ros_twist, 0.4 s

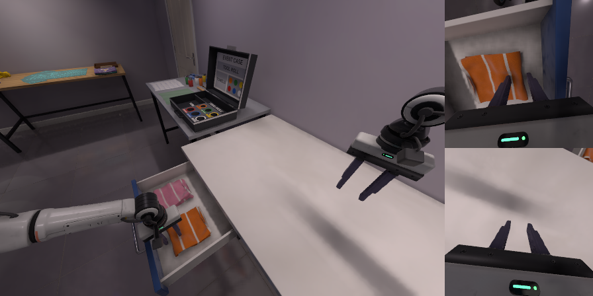R 411 -381 1001, 0 0 -100, 71 70 0, 46. L 383 201 718, 4 -6 -100, -54 84 -7, 45. Base. Head 0 40. Camera 155 0 1376, 77 0 -64, 0 -100 0

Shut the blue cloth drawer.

right_twist: {linear: {x: 0.000, y: 0.000, z: 0.000}, angular: {x: 0.00, y: 0.00, z: 0.00}}
right_gripper: {position: 0.046}
left_twist: {linear: {x: -0.013, y: 0.021, z: 0.016}, angular: {x: 0.00, y: 0.00, z: 0.00}}
left_gripper: {position: 0.046}
cmd_vel: {linear: {x: 0.000, y: 0.000}, angular: {z: 0.000}}
head: {pan: 0.00, tilt: 0.00}
